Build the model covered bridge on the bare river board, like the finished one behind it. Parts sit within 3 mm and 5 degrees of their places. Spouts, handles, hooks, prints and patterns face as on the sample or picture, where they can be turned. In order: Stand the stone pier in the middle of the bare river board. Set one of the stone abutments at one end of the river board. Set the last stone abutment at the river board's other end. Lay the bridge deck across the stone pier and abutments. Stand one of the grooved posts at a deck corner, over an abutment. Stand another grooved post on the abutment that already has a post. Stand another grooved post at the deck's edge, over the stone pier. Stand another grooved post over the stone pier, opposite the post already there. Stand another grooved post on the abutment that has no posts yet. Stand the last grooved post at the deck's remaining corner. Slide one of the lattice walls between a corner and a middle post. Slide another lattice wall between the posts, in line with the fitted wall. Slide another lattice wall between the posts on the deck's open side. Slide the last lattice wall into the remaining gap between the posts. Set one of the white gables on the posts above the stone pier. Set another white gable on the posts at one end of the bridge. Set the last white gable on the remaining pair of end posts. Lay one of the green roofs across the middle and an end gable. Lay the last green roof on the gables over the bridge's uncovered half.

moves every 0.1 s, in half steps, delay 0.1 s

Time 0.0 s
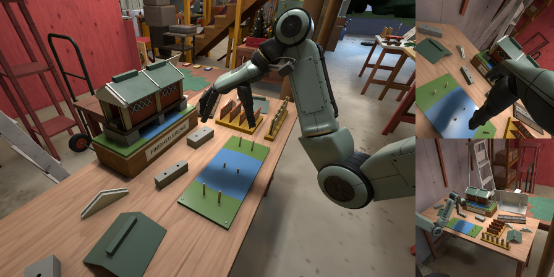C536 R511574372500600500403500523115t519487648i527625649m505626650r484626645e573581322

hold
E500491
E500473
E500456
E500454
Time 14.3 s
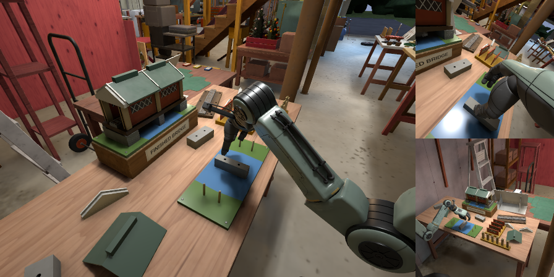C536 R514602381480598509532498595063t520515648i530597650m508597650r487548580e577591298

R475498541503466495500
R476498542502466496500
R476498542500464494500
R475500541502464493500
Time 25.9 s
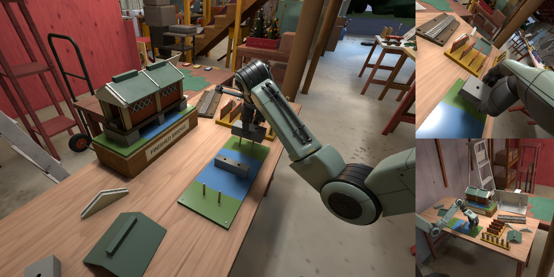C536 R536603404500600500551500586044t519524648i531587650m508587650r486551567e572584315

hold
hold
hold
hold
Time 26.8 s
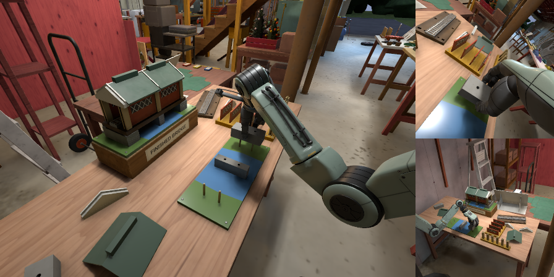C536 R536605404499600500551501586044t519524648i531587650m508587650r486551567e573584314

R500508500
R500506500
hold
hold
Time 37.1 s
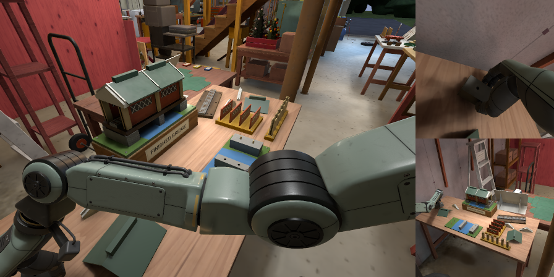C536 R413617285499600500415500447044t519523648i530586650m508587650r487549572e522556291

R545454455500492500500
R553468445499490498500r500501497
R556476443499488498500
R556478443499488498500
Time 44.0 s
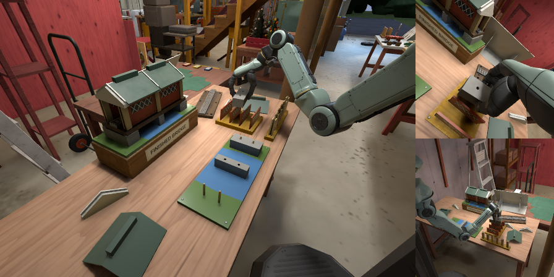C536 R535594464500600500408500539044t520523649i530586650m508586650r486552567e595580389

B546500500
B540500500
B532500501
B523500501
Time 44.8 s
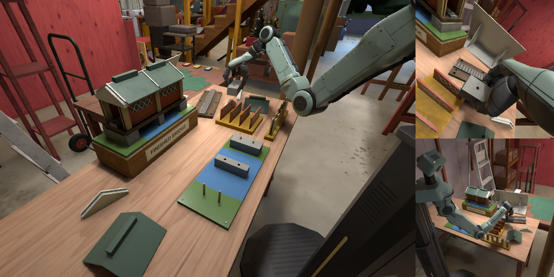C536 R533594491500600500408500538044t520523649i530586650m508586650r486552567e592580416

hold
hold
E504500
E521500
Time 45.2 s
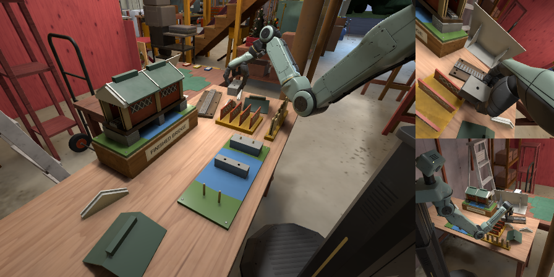C536 R533594491500600500408500538044t520523649i530586650m508586650r486552567e592580416

E548500
E579500
E609500
E632500
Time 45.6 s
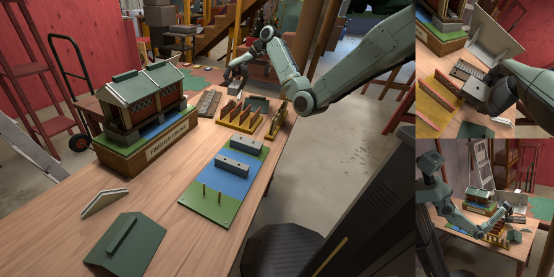C536 R533593491500600501408500538044t520523649i530586650m508586650r486552567e592580416

E647500
E652500
E648500
E633500
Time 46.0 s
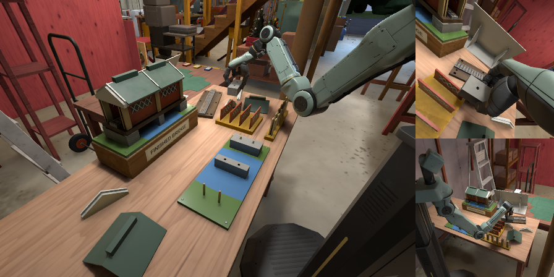C536 R533593491500600501408500538044t520523649i530586650m508586650r486552567e592580416

E611500
E581500
E548500
hold
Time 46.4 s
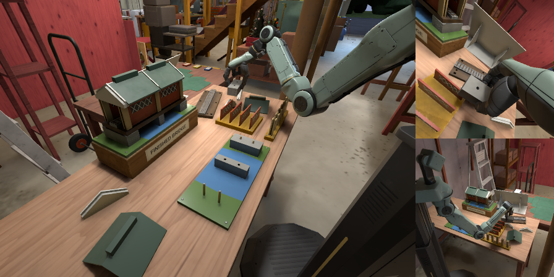C536 R533593491500600500408500538044t520523649i530586650m508586650r486552567e592580416

hold
hold
hold
hold
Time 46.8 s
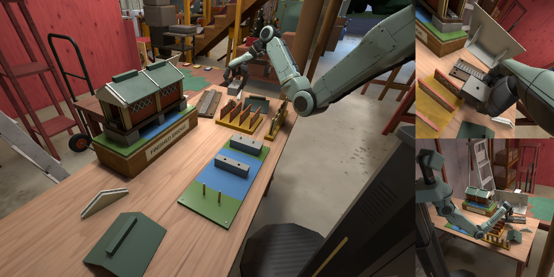C536 R533593491500600500408500538044t520523649i530586650m508586650r486552567e592580416

hold
R496498479500494500500
R490498456500488500500
R486500431500482500500
R481498412500476500500
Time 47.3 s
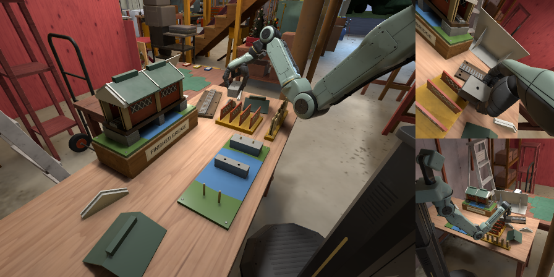C536 R531593484500600501405500533044t519523649i530586650m508586650r486552567e592582414

R479500402500472500500
R476500398497472499500
R476500398497472499500t501530492m500487496
R476498398500470500500
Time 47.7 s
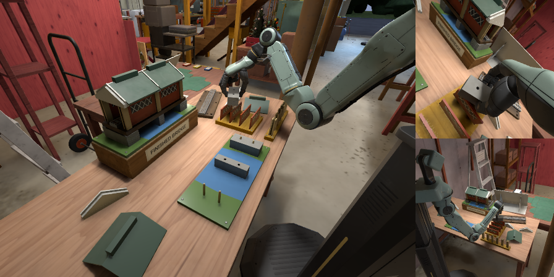C536 R527593462500600501401500512044t519523649i530586650m508586650r486552567e592586404

R477500396498470501500
R477500396497470499500
R478500397497472499500
R475500397497472499500
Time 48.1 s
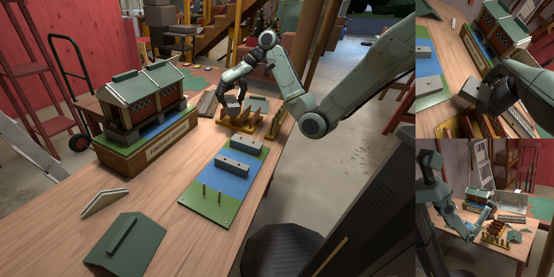C536 R522594439500600501401500490044t518523648i530586650m508587650r486552567e592590395

R475500397498470501500
R477498396498470501500t504530492
R477498396497472499500
R475500397497472499500
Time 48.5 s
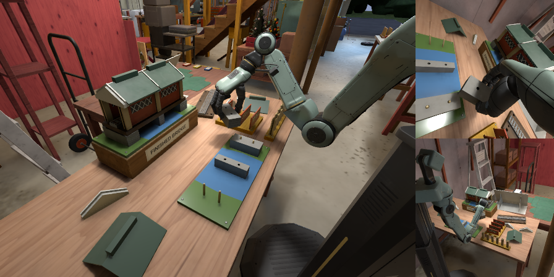C536 R516594416500600501405500468044t519523648i530586650m508587650r486552567e592592387

R476500398498470501500
R477500396498470501500
R477500396498472501500
R477498396498472501500
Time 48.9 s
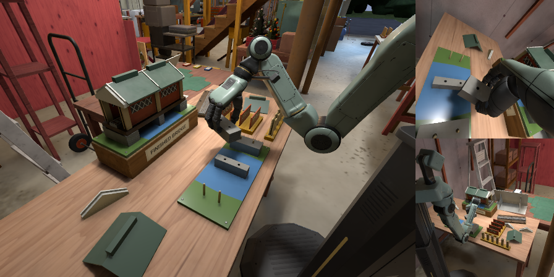C536 R511594393500600501415500448044t519523648i530586650m508586650r486552567e591592380

R475498397497470499500
R475500397497470499500
R475500397498472501500
R476498398498472501500
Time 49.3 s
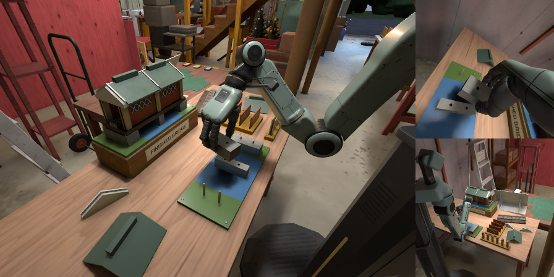C536 R506594370500600501429501430044t519523648i530586650m508586650r486552567e587592375

R478498400498470501500
R477502407498470501500
R482518426497478499500
R487532447497488499500
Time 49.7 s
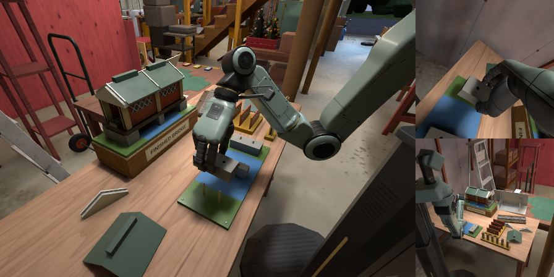C536 R501595349500600501446501416044t519523648i530586650m508587650r486552567e581591370

R493536471
R498534489
R499520498
R498506501498500501500
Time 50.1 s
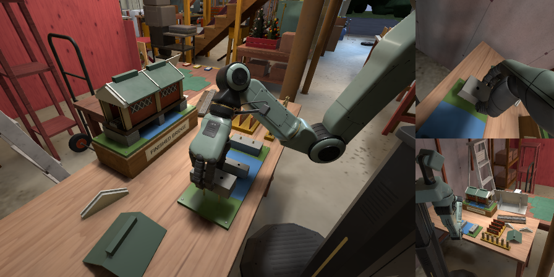C536 R500603343501600500448501414044t519523648i530586650m508586650r486552567e583591368

hold
hold
hold
R500504500
R499510498
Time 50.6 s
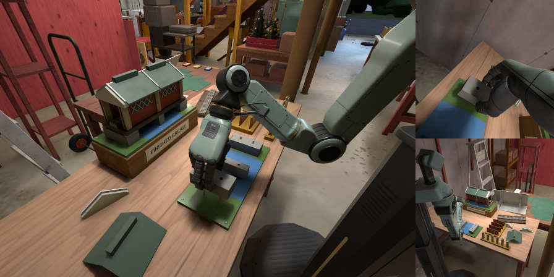C536 R500603343500600500448500414044t519523648i530586650m508586650r486552567e584592368

R499512498
R500510500
R501510502500502500500
R501510502
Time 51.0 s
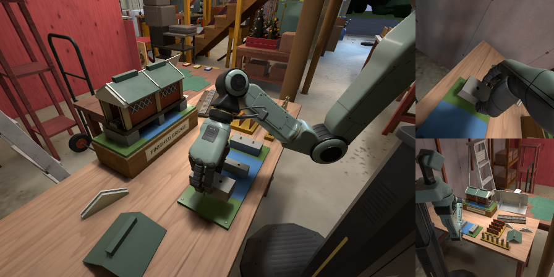C536 R500606343500600500448500414044t519523648i530586650m508586650r486552567e585592368

R500506500
hold
hold
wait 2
R502516499
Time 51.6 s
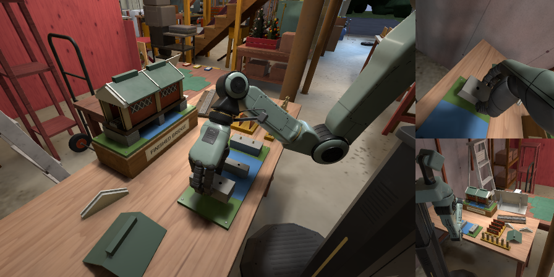C536 R500607343500600500448500415044t519523648i530586650m508586650r486552567e586592368

R502534499
R501542502
R501540502
R500532500
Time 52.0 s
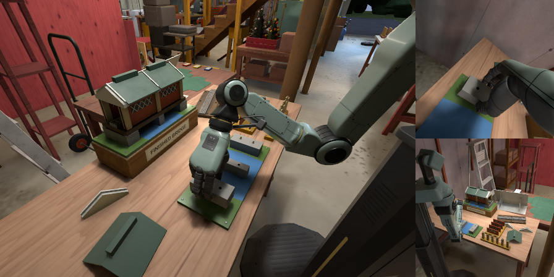C536 R500613343500600500448500415044t519523648i530586650m508586650r486552567e589593367

R500522500
hold
hold
R500502500
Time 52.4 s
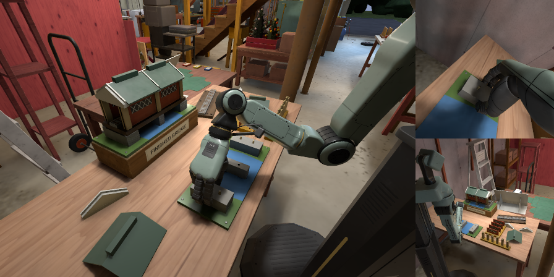C536 R500618343500600500448500415044t519523648i530586650m508586650r486552567e591593367

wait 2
Rt502516497i499491498m500494498
R500500500t501500500i500499500m500499500
Rt500499500i500501500m500501500
hold
R500498500t499500500i500501500m500501500
R500496500t500499500i500501500m500501500
R500478500t500496500i500505500m500505500r500500501
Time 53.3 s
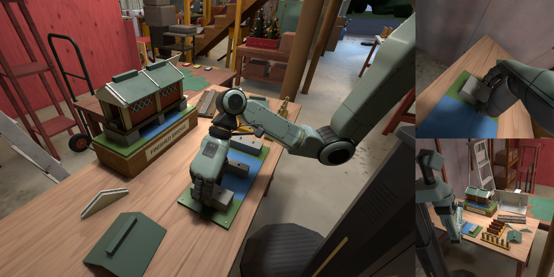C536 R500618343500600500448500415049t519520649i530588650m508588650r486552567e591593367

R500456500t500499500i500502500m500502500r500498503
R499430503t500501500r500498504
R500414512t500504500m500498500r500499506
R501424538500506500500i500499500r500499507
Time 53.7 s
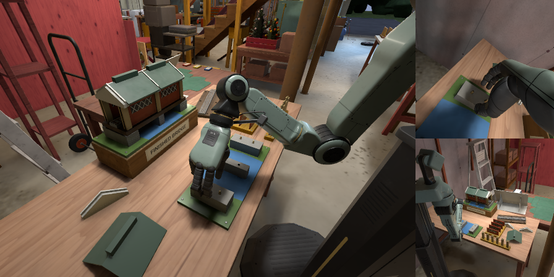C536 R500606344500600500448499415052t519519649i530590650m508591650r487550571e587593368

R501448564500514500500r500499506
R499474587499520498500t500501500r500498505
R499494601501522497500r500499503
R500502605502522499500
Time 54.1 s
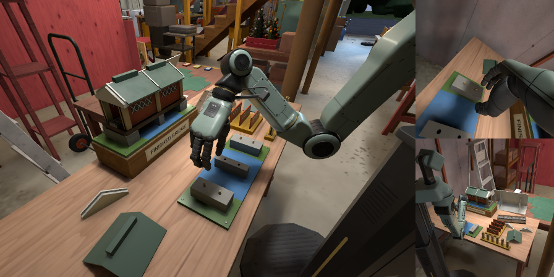C536 R500597357499600499440499420049t519522649i530590650m508590650r487549577e582591372

R500502605502524499500r500500501
R499502608502524499500
R499502608503522501500
R499504608503522501500
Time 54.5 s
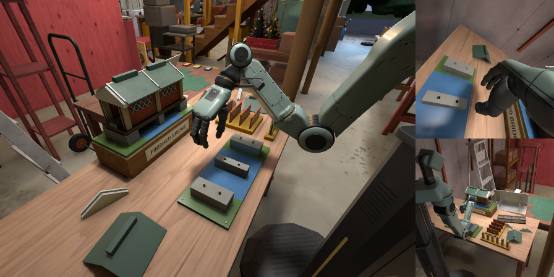C536 R500597384500600499425499434048t519522649i530590650m508590650r487548579e583590379

R498504606502524499500
R498502606502524499500
R498502606503522501500
R501502607503522501500
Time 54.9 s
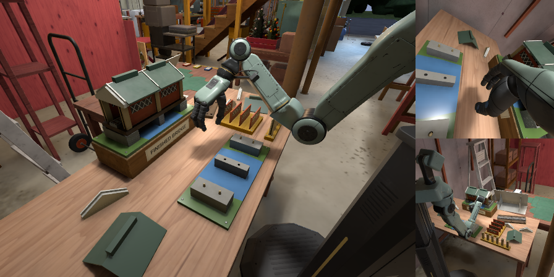C536 R499598407500600499414499448048t519522649i530590650m508590650r487548579e582589387

R501502607503524501500
R498502606502524499500
R498502606502522499500
R498502606503524501500
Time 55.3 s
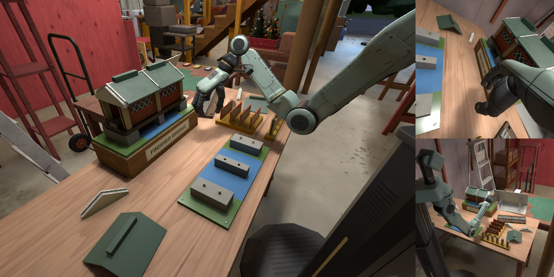C536 R499598431500600499407500464048t519522649i530590650m508590650r487548579e580586396

R499502608503524501500
R501502607503522501500
R498502606503524501500
R498502606503524501500
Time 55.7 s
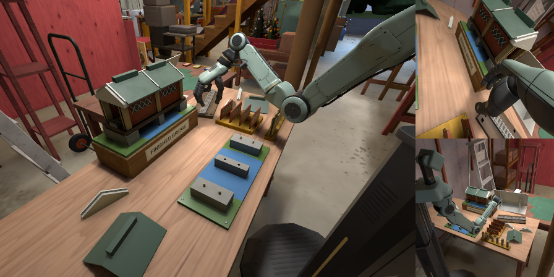C536 R500599456500600500402500481048t519522649i530590650m508590650r487548579e578581407

R498502606503522501500
R498502606503524501500
R498502606503524501500
R498502606503524501500
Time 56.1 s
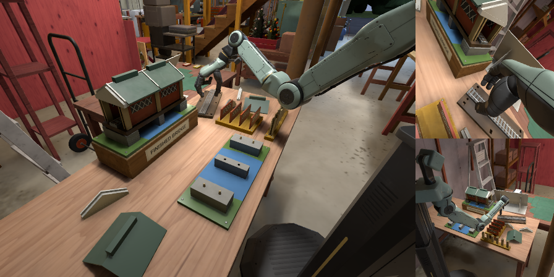C536 R499599480500600500400500500048t519522649i530590650m508590650r487548579e576573418

R499502604503524501500
R498506592503524501500
R497516576503522501500
R497540557503514501500
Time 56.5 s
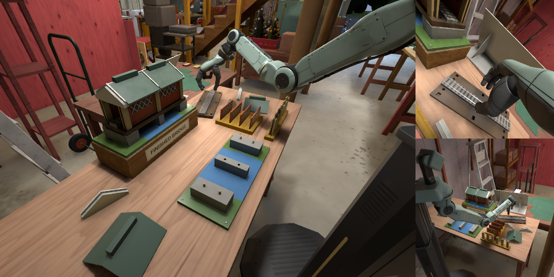C536 R499600501501600499402501518048t519522649i530590650m508590650r487548579e574564429

R499558542
R498558523
R497544507
R498524497
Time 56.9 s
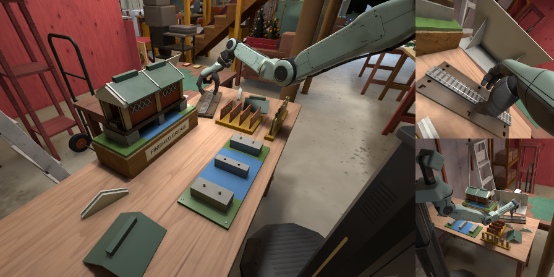C536 R499612509501600500402501522048t519522649i530590650m508590650r487548579e573559434

R498506497
hold
hold
hold
R500512500
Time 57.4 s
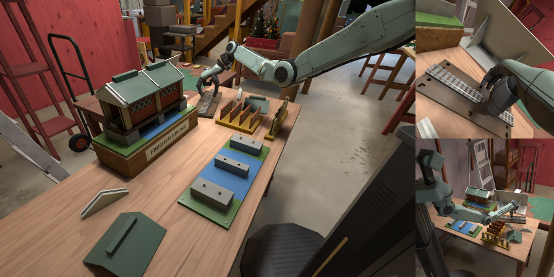C536 R499613509500600501402500522048t519522649i530590650m508590650r487548579e574559433

R501524502498500501500t500502500i500498500m500498500
R501530502t500505500i500495500m500495500
R501526502i500495500m500495500
R500520500t500504500i500495500m500495500
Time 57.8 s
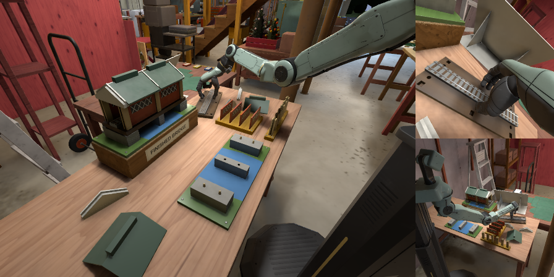C536 R499618509500600500402500522045t519524649i530588650m508588650r487548579e574559434

R500514500t500504500i500495500m500495500
Rt500504500i500495500m500495500
R500502500t500504500i500495500m500495500
Rt500501500i500499500m500499500
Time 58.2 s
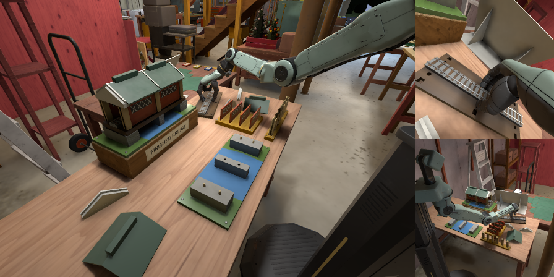C536 R499621509500600500402500522034t519528649i530582650m508582650r487548579e573559434

Rt501511497i500494498m500495497r500500499
Rt502523494i499489497m499490496r500500496
Rt503530490i498485495m499485494
Rr500500496
Rt503529491i498484496m500485495r500500497
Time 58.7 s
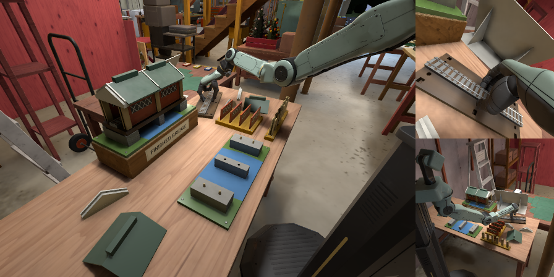C536 R499621509500600500402500522030t520531648i530580650m508580649r487548576e573559434

R500498500r500500497
R500490500r500501497e502494499
R500476500e502478499
R500458500i498485495r500501497e500464500
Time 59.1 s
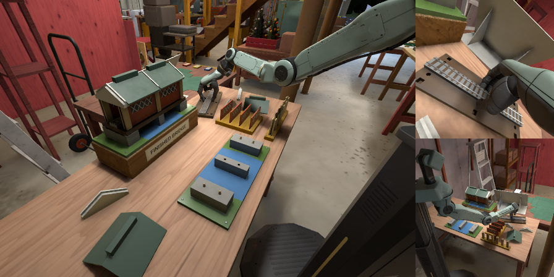C536 R499620509500600500402500522030t520531648i531580650m509580650r487549572e574558434

R500446500e502460499
R500446500r500501497e502462499
R500454500e500464500
R500462500e502464499
